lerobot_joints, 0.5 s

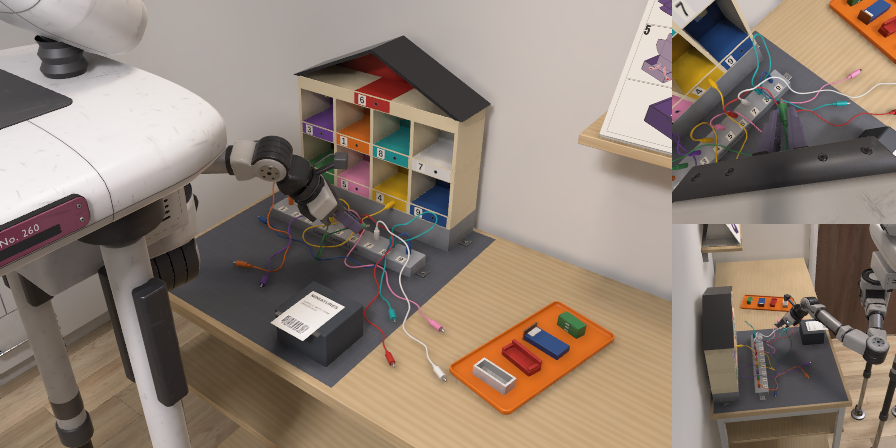R joints -81 87 85 140 108 57 -29, 672 -23 145, 56 -38 -74, -57 -82 -1, 11. Torso joints 612. Base. Camera -218 -740 865, 64 55 -53, 64 -77 -2
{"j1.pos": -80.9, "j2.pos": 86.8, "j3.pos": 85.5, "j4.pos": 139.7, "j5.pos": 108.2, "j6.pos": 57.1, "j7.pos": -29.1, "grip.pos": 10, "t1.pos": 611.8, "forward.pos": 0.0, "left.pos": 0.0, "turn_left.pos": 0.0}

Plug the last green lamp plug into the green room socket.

{"j1.pos": -96.1, "j2.pos": 87.0, "j3.pos": 83.6, "j4.pos": 135.2, "j5.pos": 101.3, "j6.pos": 56.3, "j7.pos": -20.3, "grip.pos": 0, "t1.pos": 613.3, "forward.pos": 0.1, "left.pos": 0.0, "turn_left.pos": 0.0}
